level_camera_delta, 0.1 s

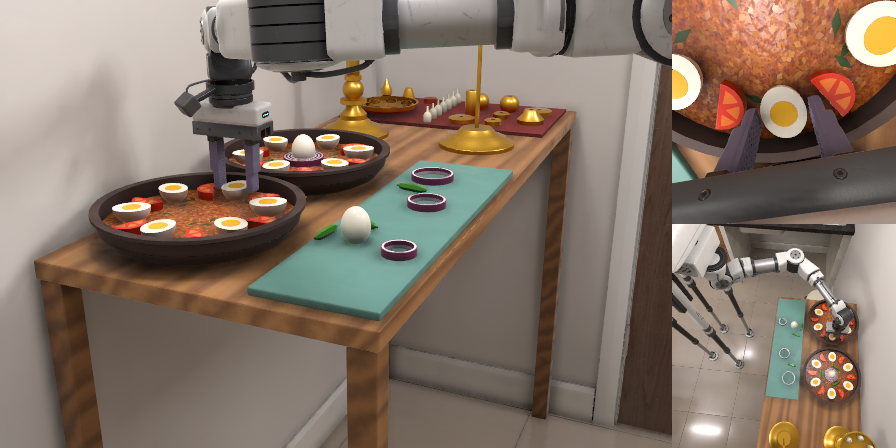R -156 356 1156, 0 100 0, -91 0 42, 46. Base. Camera 411, -1 35 94, 100 2 0

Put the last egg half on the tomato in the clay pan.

R500499500500500500503
